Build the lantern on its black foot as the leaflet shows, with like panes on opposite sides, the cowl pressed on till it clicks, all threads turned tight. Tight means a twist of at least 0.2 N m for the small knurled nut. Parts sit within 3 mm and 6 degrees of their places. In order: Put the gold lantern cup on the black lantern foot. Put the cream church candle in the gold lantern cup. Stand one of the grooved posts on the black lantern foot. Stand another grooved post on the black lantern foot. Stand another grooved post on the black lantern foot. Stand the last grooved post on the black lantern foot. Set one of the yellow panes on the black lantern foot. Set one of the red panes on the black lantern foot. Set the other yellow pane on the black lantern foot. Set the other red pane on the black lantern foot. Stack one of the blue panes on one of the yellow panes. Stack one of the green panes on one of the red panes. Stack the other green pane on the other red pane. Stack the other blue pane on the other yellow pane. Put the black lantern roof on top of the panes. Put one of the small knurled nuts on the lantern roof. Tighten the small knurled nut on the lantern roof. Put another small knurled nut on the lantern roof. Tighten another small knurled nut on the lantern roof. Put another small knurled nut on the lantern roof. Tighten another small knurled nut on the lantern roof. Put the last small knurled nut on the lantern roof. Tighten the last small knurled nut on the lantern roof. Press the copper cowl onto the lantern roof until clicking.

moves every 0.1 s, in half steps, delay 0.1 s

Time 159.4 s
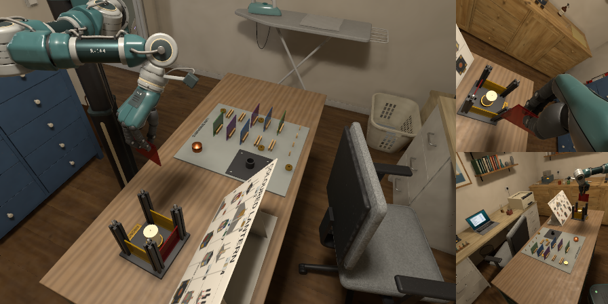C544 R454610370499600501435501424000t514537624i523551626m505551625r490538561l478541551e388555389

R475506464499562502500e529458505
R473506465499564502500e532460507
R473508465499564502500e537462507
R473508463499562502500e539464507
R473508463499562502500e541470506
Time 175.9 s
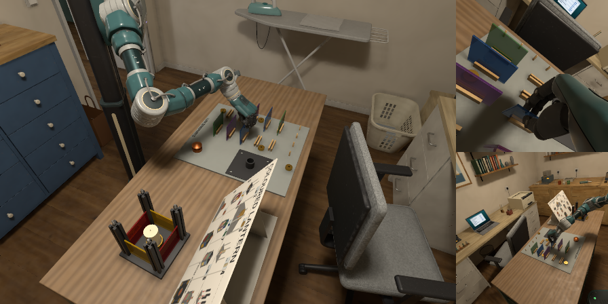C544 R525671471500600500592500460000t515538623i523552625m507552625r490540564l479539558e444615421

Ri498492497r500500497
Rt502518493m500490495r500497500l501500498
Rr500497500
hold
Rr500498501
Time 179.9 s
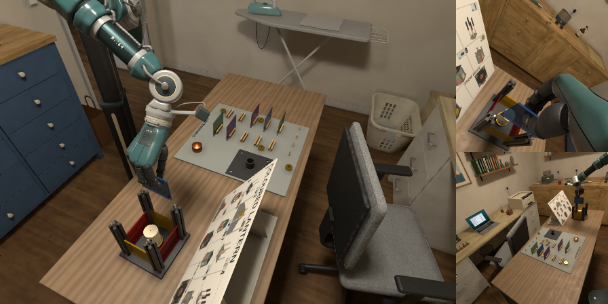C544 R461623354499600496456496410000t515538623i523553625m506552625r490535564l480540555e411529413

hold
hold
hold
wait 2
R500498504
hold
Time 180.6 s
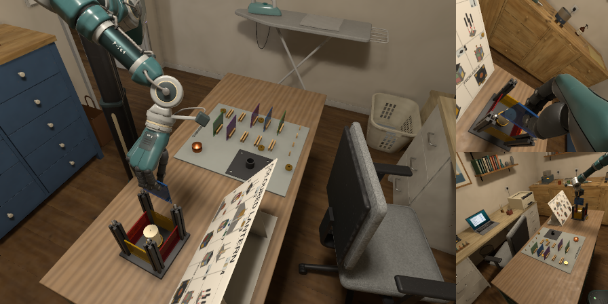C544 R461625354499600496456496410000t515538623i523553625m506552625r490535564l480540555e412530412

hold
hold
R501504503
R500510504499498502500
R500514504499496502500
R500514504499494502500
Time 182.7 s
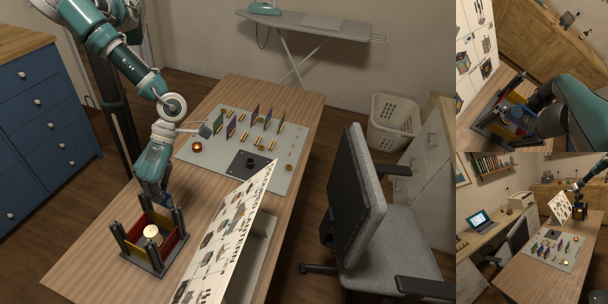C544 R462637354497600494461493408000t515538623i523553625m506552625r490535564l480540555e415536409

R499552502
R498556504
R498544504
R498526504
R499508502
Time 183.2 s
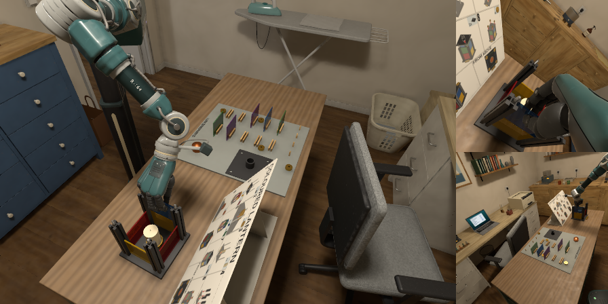C544 R462650354497600494461493408000t515538623i523553625m506552625r490535564l480540555e419545406

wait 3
Rt501509497i499496499m500495498r500499501
Rt501500500i500499500m500499500r500500501
R498498504t500499500i500501500m500501500r500501500
R499496502t500498500i500502500m500502500r500501499
R499488502t500499500i500503500m500503500
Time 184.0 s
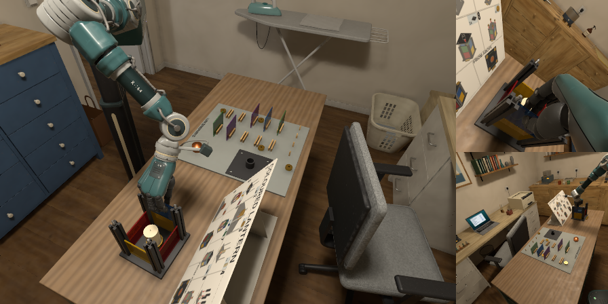C544 R462650354497600494461493408002t516536624i524554625m507553626r490535565l480540555e419545406

R499476502t500498500i500503500m500503500
R498456504t500492500i500509500m500511500r500501501l500500502
R496442503t500490500i500510500m500511500r500502500
R496434503t500493500l500499502
R499434502t500498500r500502500l500500502e490464515
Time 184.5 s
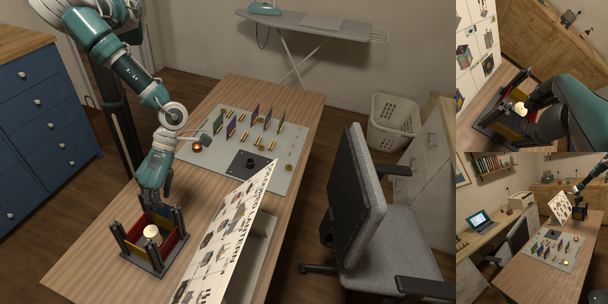C544 R461640354497600494461493408021t515528624i523564625m507564626r490537565l479540557e417539408

R499448502502500501500
R499468502r500502500l500500502
R499486502r500502500
Rr500501501
Rr500501501
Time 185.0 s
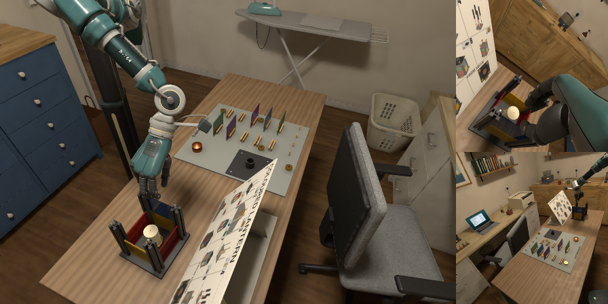C544 R461631354496600495460494408023t516528624i523566625m507566626r490539565l479539559e414532411

hold
R498498504
Re487520489
R499496502e474532485
Re470540483
Re472540484
R499498502e476540486
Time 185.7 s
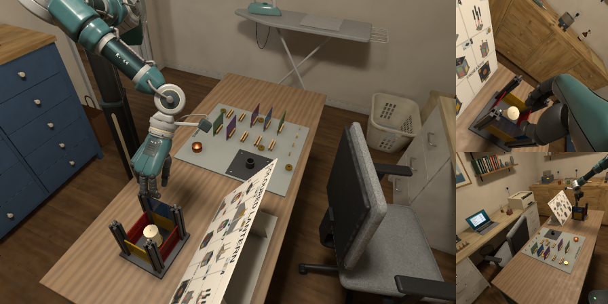C544 R462631354497600495460494408023t516528624i523566625m507566626r490540566l479539559e410537409

R499498502497500501500e477540487
Re479540488
Re481542489
Re482540491
R499498502e484538492
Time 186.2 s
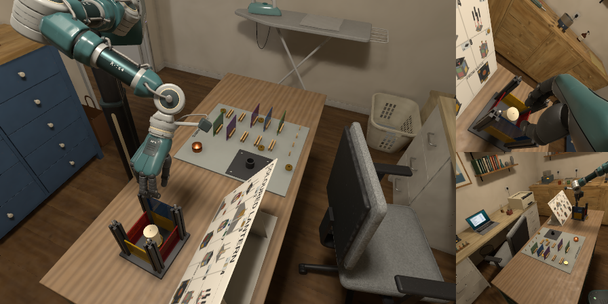C544 R461631354496600494460493408023t515528624i523566625m507566626r490540566l479539559e402547406

R501496503e486538493
Re487540494
Re489538495
Re491532496
hold
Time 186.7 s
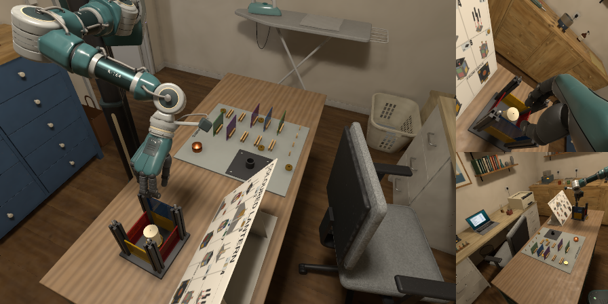C544 R462631354496600494460493408023t516528624i523566625m507566626r490540566l479539559e398556405

hold
hold
R501486503
R505474509500498500500
R523480535500488500500
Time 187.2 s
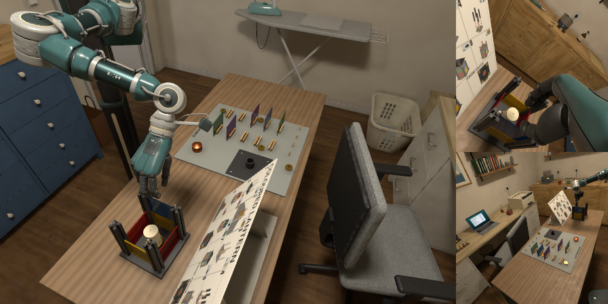C544 R462629354496600495461493408023t516528624i523566625m507566626r490540566l479539559e396558404

R545496564500480500500
R566510585502472501500
R576518596502468501500
R579522600502466501500
R576522601503466499500
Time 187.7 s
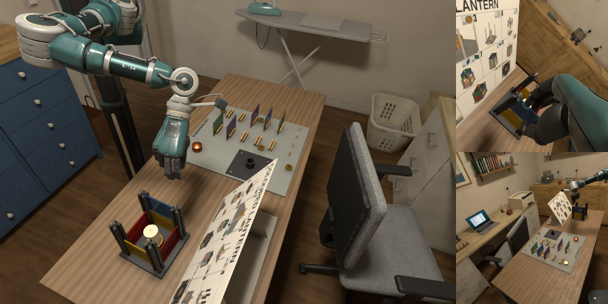C544 R475630371496600495479494402023t516528624i523566625m507566626r490540566l479539559e401559403

R576522601504466500500
R576522601502466501500
R576522601502466501500
R576522601503468499500
R576522601503468499500
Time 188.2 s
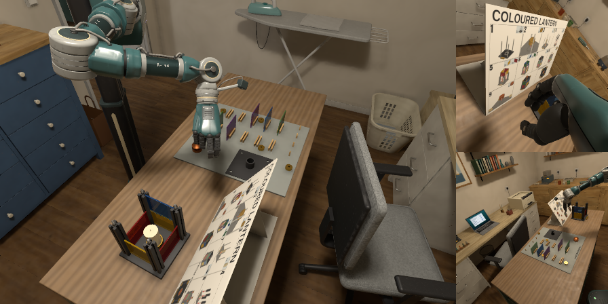C544 R498636400497600496514496401023t516528624i523566625m507566626r490540566l479539559e421567402

R575522598503466499500
R575522598502466501500
R574522600502466501500
R574522600503466499500
R574522600503468499500
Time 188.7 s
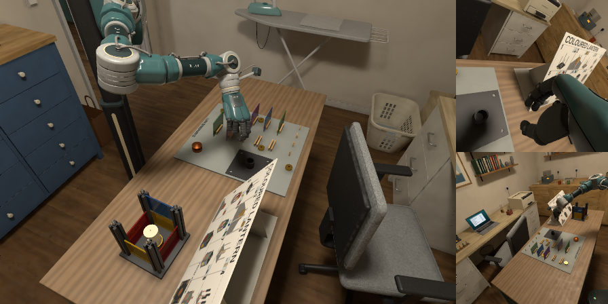C544 R519643426497600497543498410023t516528624i523566625m507566626r490540566l479539559e443578407

R574520600501468498500e579530538
R576520601501466498500
R575520598501466498500
R572524599503466499500
R574522600503466499500
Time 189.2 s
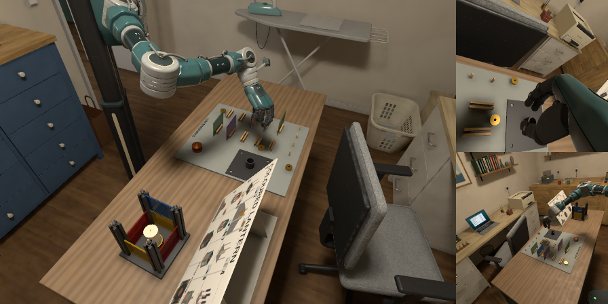C544 R538648450498600497566499425023t516528624i523566625m507566626r490540566l479539559e460585416

R574522600503468499500
R574522600501468498500e562520565
R573522597502468496500e558516568
R565524587502470496500
R553528570501476498500
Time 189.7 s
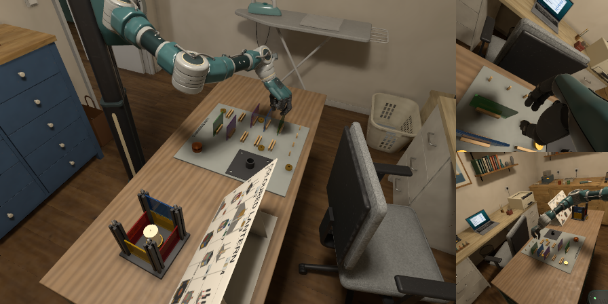C544 R559655476499600498586500449023t515528624i523566625m507566626r490540566l479539559e477591434

R529530541501486498500
R508530515501494498500
R497518501
hold
R497500501
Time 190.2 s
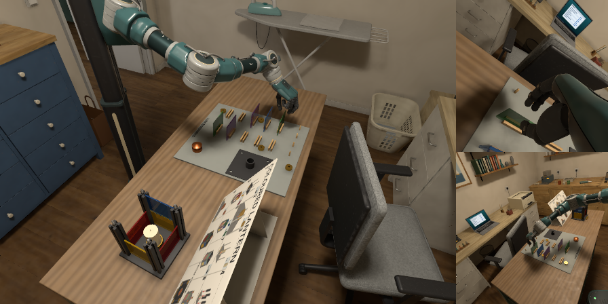C544 R567662486500600498592500460023t516528624i523566625m507566626r490540566l479539559e482596442

hold
hold
hold
hold
R496496500
hold
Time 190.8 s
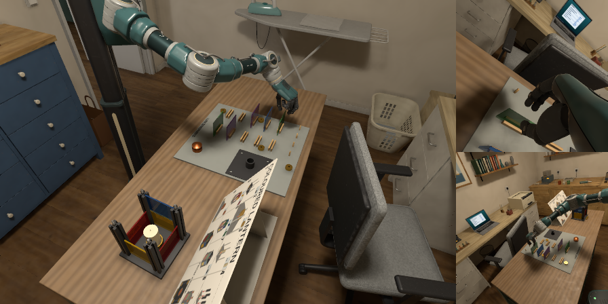C544 R567662486500600499592499460023t516528624i523566625m507566626r490540566l479539559e482596442

hold
hold
R498508504t499503500i500495500m500494499
R497518505
R496528505t500503501i500495500m500494500
R496532503t500503500i500495500m500496500
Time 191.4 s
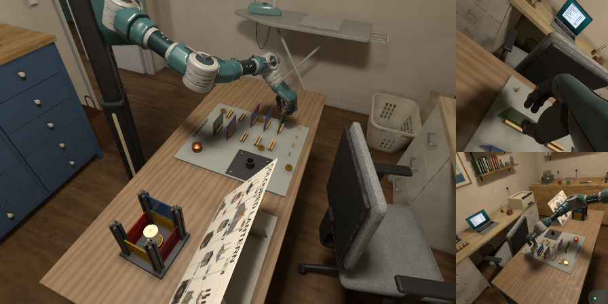C544 R566665486500600499591499460016t515530624i524562625m507561625r490540566l479539559e482597443

R497530501t500504500i500495500m500496500
R497522501t500505500i500495500m500495500
R496510503500500500500i500495500m500495500
Rt500504500i500495500m500495500
Rt500505500i500495500m500495500
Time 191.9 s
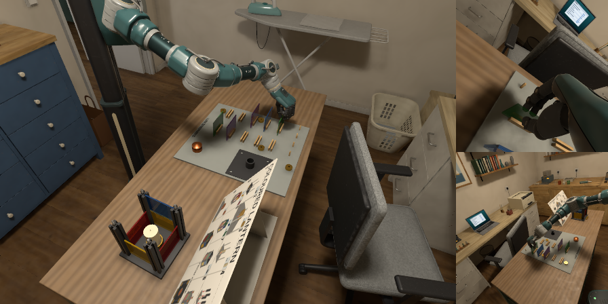C544 R566671486500600499592500460004t515535624i524555626m507554625r490540566l479539559e482600444

Rt500505500
Rt501507497i499496498m499497498
Rt502515494i498493497m499494496r500500497l500500498
R499500502t502522490i497490495m499491494
Rt502521492m499491495l500500497
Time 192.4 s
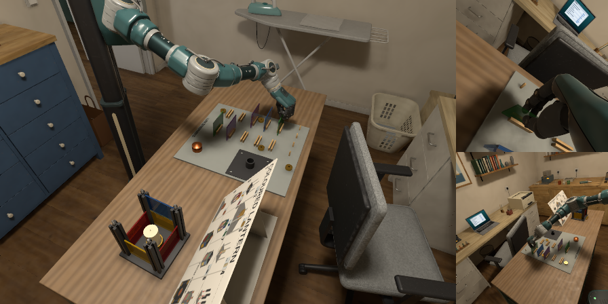C544 R566671486500600499591500460000t515538624i524552625m506552625r490540564l479539558e482600444

Rm499490495r500500497
Ri498490496l501501498
Rr500497500l501501498
hold
R497498501l500500499
Rr500498502
hold
Rr500498502
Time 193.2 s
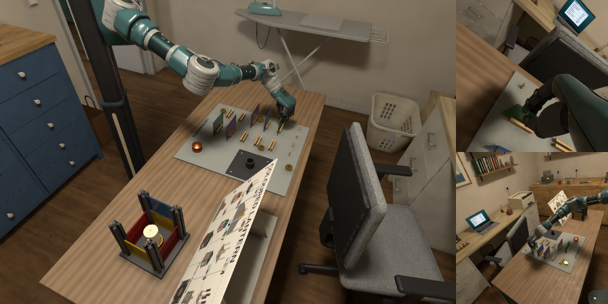C544 R566671486500600499591499460000t515538624i524552625m508552625r491536563l479540554e482600444

hold
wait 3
R497486501
R497470501e503482493
R496448500e501472485
R490432497e497468479
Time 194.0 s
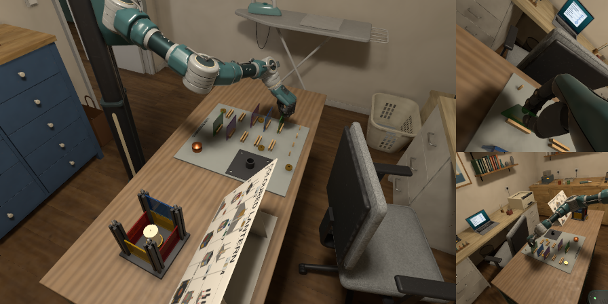C544 R566667486500600498591499460000t515538624i524552625m508552625r491535565l479540554e482598443

R479424483
R465424467
R446440445
R432456430
R419470419
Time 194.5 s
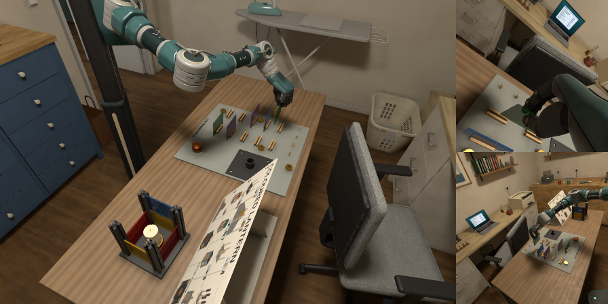C544 R558649477500600499591499459000t515538624i524552625m508552625r491535565l479540554e476590432

R416476415498500499500
R416478415
R416478415500502500500
R415478415
R415480415
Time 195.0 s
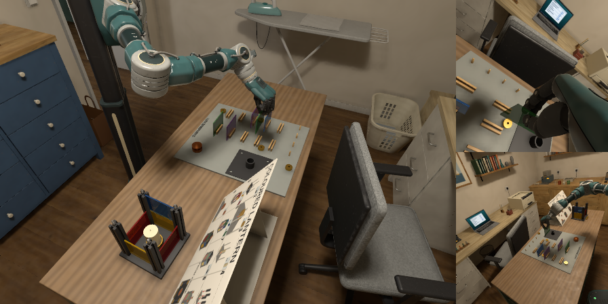C544 R536643454501600499591498459000t515538624i524552625m508552625r491535565l479540554e453582412

R417480414498500499500
R416480415
R416478415
R416478415499502502500e385450489
R417478414e385454500
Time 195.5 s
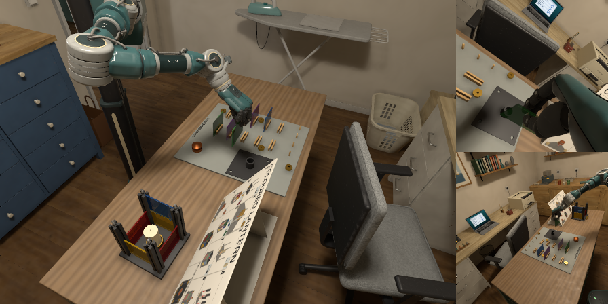C544 R514638430502600498591498458000t515538624i524552625m508552625r491535565l479540554e423568402

R416480415e387454510
R415480415500502500500e393452520
R416478415e398452527
R416480415
R417482414
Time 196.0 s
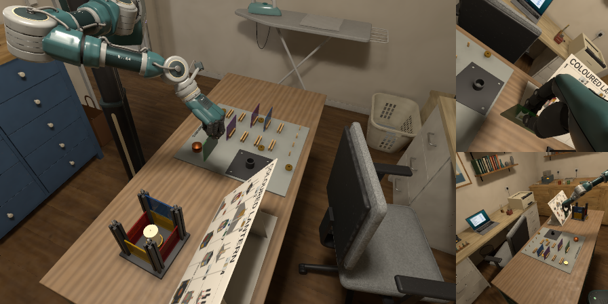C544 R491632407502600498590497457000t515538624i524552625m508552625r491535565l479540554e393556406

R419480415
R419480415
R419480415498502499500e457460535
R419480415e455486529
R421478415e447520523
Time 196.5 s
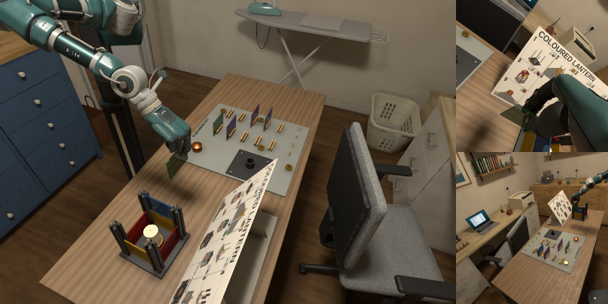C544 R469627383503600497590496456000t515538624i524552625m508552625r491535565l479540554e376542416

R419478415500500500500
R419478415
R422480418498500499500
R433492428498500499500
R447504444
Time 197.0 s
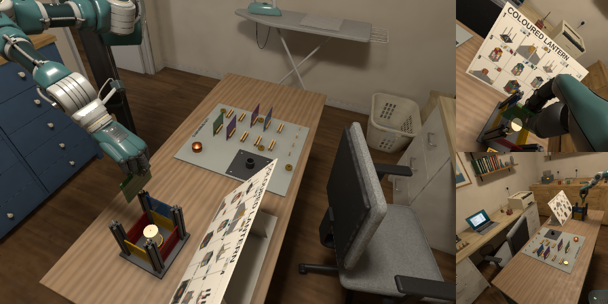C544 R447622359504600497589495455000t515538624i524552625m508552625r491535565l479540554e362552422

R473516469
R493522492
R504516502
hold
hold
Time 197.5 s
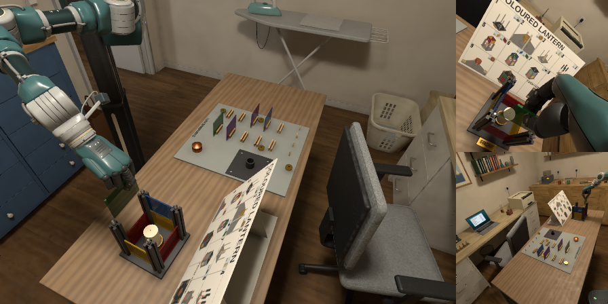C544 R441626353504600497589495455000t515538624i524552625m508552625r491535565l479540554e361560421

R501498503
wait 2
R505498504
R506498505
hold
R503500504
hold
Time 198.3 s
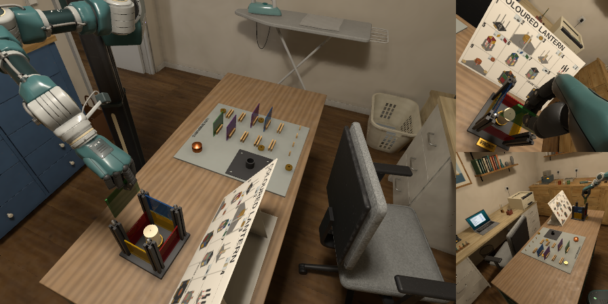C544 R441626353503600497589495455000t515538624i524552625m508552625r491535565l479540554e361559421

hold
R503504504
R503510504500502500500
R503514504499502502500
R501514503499502502500
R500514504498502504500
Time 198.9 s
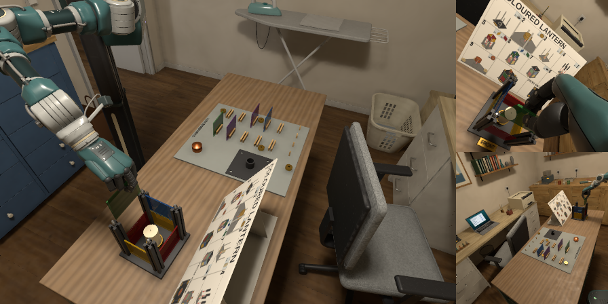C544 R442629353503600496589496454000t515538624i524552625m508552625r491535565l479540554e361560421

R500514504
R503512504499502502500
R503512504
R501512503
R501510503
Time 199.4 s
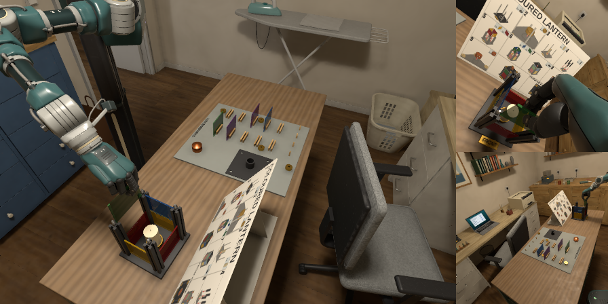C544 R441632354501600496588497453000t515538624i524552625m508552625r491535565l479540554e362559420

R503510504
R503508504
R503504504
hold
hold
R501508503
